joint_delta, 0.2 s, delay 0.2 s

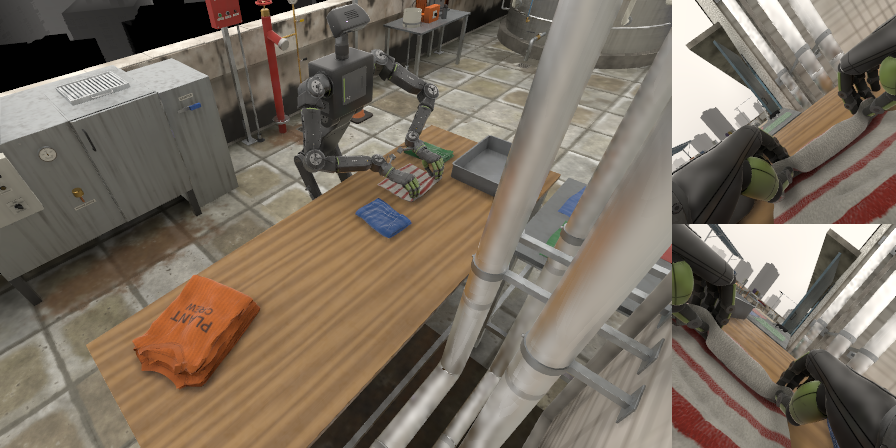R joints 35 32 -69 96 -26 -47 82, 557 -84 32, 53 11 -84, 83 16 54, 2, tips 17 45 120, 21 63 126, 3 62 126, -12 56 122, -28 58 110. L joints 56 34 -99 97 -24 -56 105, 555 77 39, 53 -13 -84, -82 15 -55, 3, tips 18 -44 120, 21 -63 126, 4 -62 126, -12 -57 122, -28 -58 110. Torso joints 462. Base. Camera 1288 -1254 1113, -54 49 -68, 70 71 -4

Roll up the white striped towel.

R423493527496278515602498t501518491i499481493m501490496r500499500l501499500 L446498493497327440568497t501481491i499519493m500509496r500502500l500500500 T501 B500500500
